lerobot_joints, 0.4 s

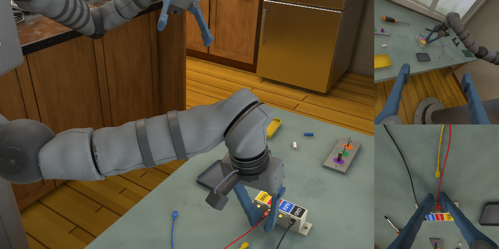R joints 58 -8 -25 46 57 -105 -16, 716 0 32, 19 19 -96, -95 29 -13, 12. L joints -2 55 31 111 -98 103 -54, 438 371 257, 38 -81 -45, -72 -56 40, 124. Camera 748 -556 571, -27 81 -52, 95 31 0
{"right_j1.pos": 58.4, "right_j2.pos": -8.1, "right_j3.pos": -25.5, "right_j4.pos": 45.6, "right_j5.pos": 56.7, "right_j6.pos": -105.4, "right_j7.pos": -15.7, "right_grip.pos": 10, "left_j1.pos": -2.5, "left_j2.pos": 54.6, "left_j3.pos": 30.7, "left_j4.pos": 110.6, "left_j5.pos": -97.9, "left_j6.pos": 103.5, "left_j7.pos": -54.1, "left_grip.pos": 100}

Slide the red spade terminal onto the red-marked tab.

{"right_j1.pos": 58.4, "right_j2.pos": -8.1, "right_j3.pos": -25.4, "right_j4.pos": 45.7, "right_j5.pos": 56.8, "right_j6.pos": -105.6, "right_j7.pos": -15.6, "right_grip.pos": 0, "left_j1.pos": -2.5, "left_j2.pos": 54.6, "left_j3.pos": 30.7, "left_j4.pos": 110.6, "left_j5.pos": -97.9, "left_j6.pos": 103.5, "left_j7.pos": -54.1, "left_grip.pos": 100}
